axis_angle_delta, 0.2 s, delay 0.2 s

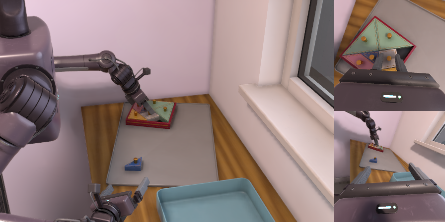R 296 -158 154, 54 84 -7, 78 -46 43, 110. L 494 418 61, 54 7 -84, 14 -99 0, 33. Base. Camera 137 -1140 959, 23 84 -49, 97 -26 1

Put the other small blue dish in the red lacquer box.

right position: 0.0 0.0 0.0; rotation: 0.67 -0.73 -0.12 0.1
left position: -1.4 -3.3 3.7; rotation: 0.00 -0.02 -1.00 7.7
base: 0.0 0.0 0.0
